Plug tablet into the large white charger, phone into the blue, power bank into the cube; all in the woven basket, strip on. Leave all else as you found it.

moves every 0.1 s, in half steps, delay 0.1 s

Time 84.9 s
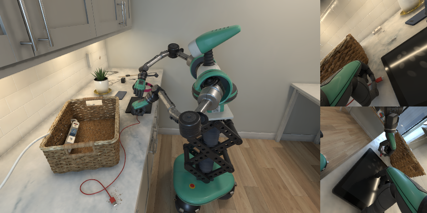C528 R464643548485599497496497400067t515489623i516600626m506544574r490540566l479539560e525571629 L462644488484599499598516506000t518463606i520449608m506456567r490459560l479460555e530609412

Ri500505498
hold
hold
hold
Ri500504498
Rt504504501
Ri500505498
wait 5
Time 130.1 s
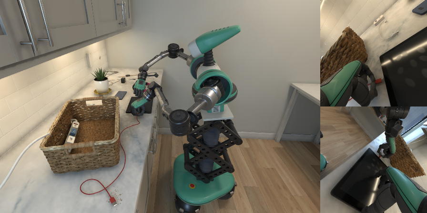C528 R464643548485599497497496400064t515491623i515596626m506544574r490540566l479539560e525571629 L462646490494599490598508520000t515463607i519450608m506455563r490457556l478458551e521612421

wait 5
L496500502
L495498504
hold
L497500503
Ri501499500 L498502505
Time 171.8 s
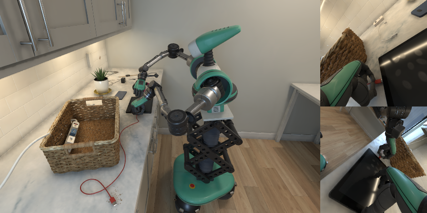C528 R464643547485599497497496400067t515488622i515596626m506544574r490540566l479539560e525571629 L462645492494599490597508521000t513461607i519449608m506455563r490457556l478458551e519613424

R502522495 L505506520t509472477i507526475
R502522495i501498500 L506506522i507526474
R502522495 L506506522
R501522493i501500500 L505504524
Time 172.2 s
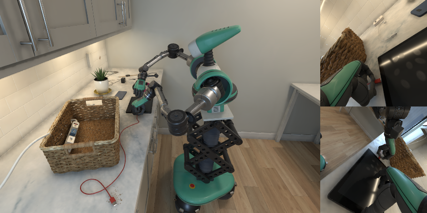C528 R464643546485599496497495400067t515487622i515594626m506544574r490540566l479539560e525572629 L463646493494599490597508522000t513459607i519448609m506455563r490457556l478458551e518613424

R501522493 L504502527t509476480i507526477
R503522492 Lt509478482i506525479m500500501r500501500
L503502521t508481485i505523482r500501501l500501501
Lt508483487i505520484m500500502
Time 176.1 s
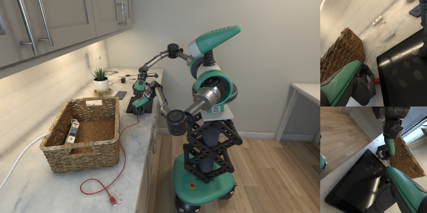C528 R463643545485599496497495400072t515483621i515597626m506544574r490540566l479539560e524571628 L464646494494599490597508522000t512459607i519448609m507456564r490457557l478459551e518614425

Lt509480484i506523481
Ri501498501 Lt508482486i505521483r500500501l500500501
Lt507485489i504519486m500500501r500501501
Ri501497501 Lt507487491i504517488m500500502r500501502
hold
Lt507486490i504518487m500500502l501501501
hold
Ri501498500 Lt507485489i504518486r500500501
hold
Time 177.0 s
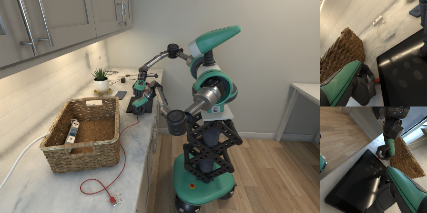C528 R463643545485599496497495400072t515483621i515596626m506544574r490540566l479539560e524572628 L463646494494599490597508522000t512459607i519448609m507456567r490458559l479460554e518614425

Lt508484488i505519485
hold
Lt508483487i505520484
Ri501497501
Ri501496501 Lt508482486i505521483m500500499r500500499l500499500
hold
Ri502495501 Lt508481485i505522482l500499499
hold
Lt509480484i506523481
hold
Ri501494501
Lt508482486i505521483m500500499
Lt507484489i504519486
Ri502494502 Lt507487491i504516488m500500501l501500501
hold
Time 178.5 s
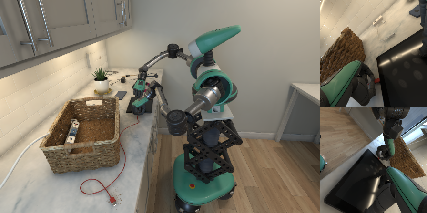C528 R463643545485599496497495400072t515482621i515596626m506544574r490540566l479539560e524572628 L463646494494599490597508522000t512459607i519448609m507456565r490458559l478459553e518614425

Lt507486490i504517487r500500501
hold
Ri502496501 Lt507485489i504518486l500501500
Ri501497500
R502520499i501498500 L500500515t508484488i505519485
R503520505i501499500 L498500505
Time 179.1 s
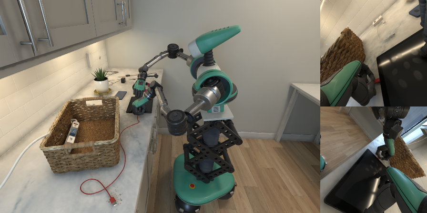C528 R463643545485599496497495400072t515482621i516595627m506544574r490540566l479539560e524572628 L463646494494599490597508522000t512459607i519448609m507456567r490458560l478460554e518614425

R502520510 L497502497t508483487i505520484
R502520510 L496502491e508490488
R502520508t503509502 L497502488t506484489i504517486
Lt506486491i503514489
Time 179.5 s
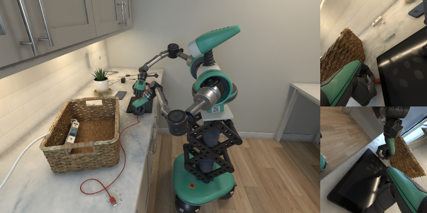C528 R464643547485599497497496400068t515488622i516598626m506544574r490540566l479539560e525571628 L463646494494599490598508520000t513461607i519449609m507456567r490458560l478460554e519612423

Rt504505501i501496501
Rt504505501 L497502493t506485491i503515489
hold
Ri500495501
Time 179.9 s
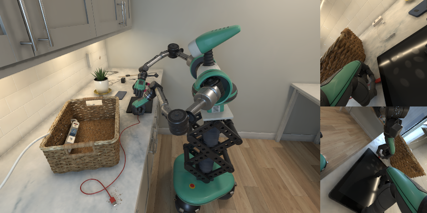C528 R464643547485599497497496400066t515490623i516598626m506544574r490540566l479539560e525571629 L463646493494599490598508520000t514461607i520450608m507456567r490458560l478460554e519612423

hold
hold
R501510502 Lt505484490i503515488l500500501
R502500504 Lt505488492i502511491m500500502r500501501
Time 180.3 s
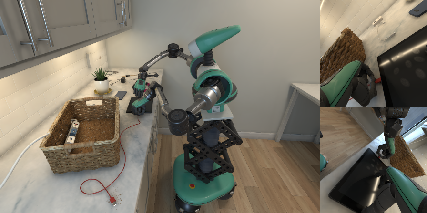C528 R464643547485599497497497400064t515491623i516597626m506544574r490540566l479539560e525571629 L463646493494599490598508520000t514461607i520450608m507456567r490458560l478460554e519612423

R501492502i500496501 Lt504499498i500497497m499501504r500502503l500500502
R501486502i500499500 Lt503511499i498485499m499500506r500502504
R502480504i499508498 Lt503514501i498481500m500500506l500500502
R503476505t498497501i499510498 Lt501515502i497483501m500500502r500500502
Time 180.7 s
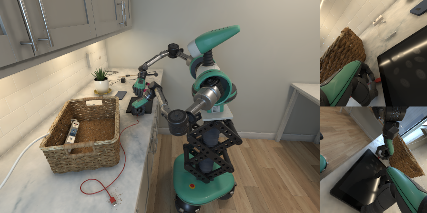C528 R464641548486599496497495400059t518494623i516593627m506544574r490540566l479539560e526571629 L463647492494599490598508520001t517465606i519442607m506457572r490460563l478460556e519612423

R503474505t497496500i499509498 Lt501507501i499493501m500500502r500500502l500500502
R500474504t497496500i500504499
R501484502 Lt500500499r500500502l500500502
Li500501500l501501502
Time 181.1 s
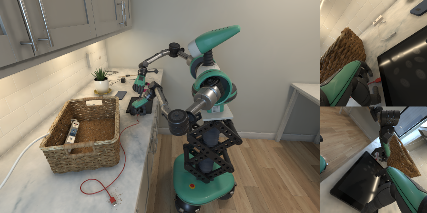C528 R464635549486599495497495400069t515490624i515604624m506544574r490540566l479539560e527569631 L463647492494599490598508520017t517475607i517431608m506456574r490460565l478460558e520612423

R500500500
hold
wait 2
L502500499
R501502497 L503498501
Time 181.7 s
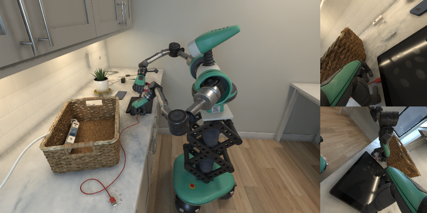C528 R464635549486599495497495400069t515490624i515604624m506544574r490540566l479539560e527569631 L463647492494599490598508520016t517475606i517431608m506456574r490460566l479461560e520612423

L503498501
hold
hold
R500490500 L501496497
R501480502 L500490496
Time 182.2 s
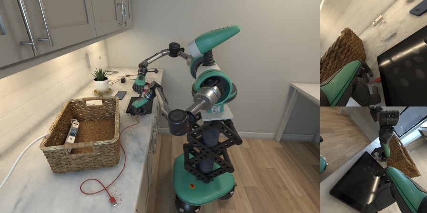C528 R464635548486599495497495400069t515490624i515604624m506544574r490540566l479539560e527569630 L463646492494599490598508520016t517475606i517431608m506456574r490460566l479461560e520612422

R501472502 L500482496
R500468500 L500474496
R500466500 L502460495
R502468499 L502448495
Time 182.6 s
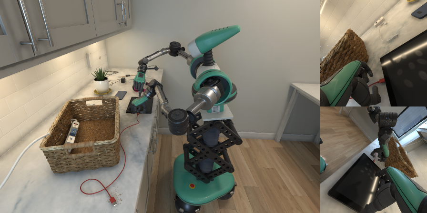C528 R464629549485599495497495400069t515490624i515604624m506544574r490540566l479539560e528567631 L463641491494599490598508520016t517475606i517431608m506456574r490460566l479461560e519610422

R502470499 L500434496
R500474500 L500430496
R500486500 L498452496
L499482498
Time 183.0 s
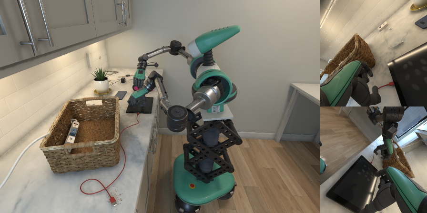C528 R464624549486599495497495400069t515490624i515604624m506544574r490540566l479539560e529565630 L463629490494599490598508520016t517475606i517431608m506456574r490460566l479461560e518607422

R500500500
hold
L501494497
L501462478500498500500t500499501e507478486
L499426456500496500500e513462476
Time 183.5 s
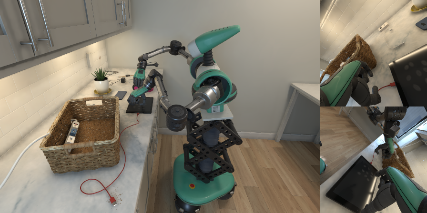C528 R464624548486599495497495400069t515490624i515604624m506544574r490540566l479539560e529565630 L463627490494599490598507520016t517475606i517431608m506456574r490460566l479461560e517606423

L499406445500496500500t500499500
L499406441500496500500e519454476
L497414433500494500500e530450469
L497424422503492501500e540460464
